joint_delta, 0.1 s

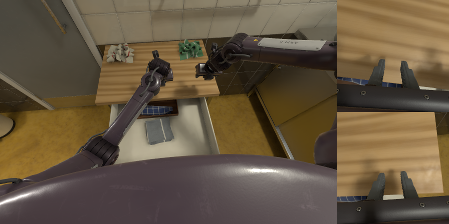R joints 93 48 -116 91 -42 -13 132, 617 -235 229, 46 9 -88, 0 -99 -11, 29. L joints 29 -4 -38 77 7 -80 35, 615 -24 213, 46 -2 -89, 4 -100 4, 30. Torso joints 769. Base. Camera 122 -10 786, 47 -5 -88, -11 -99 0

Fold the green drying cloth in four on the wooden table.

R499500502496506499495500 L511492502482499508499500 B500500500
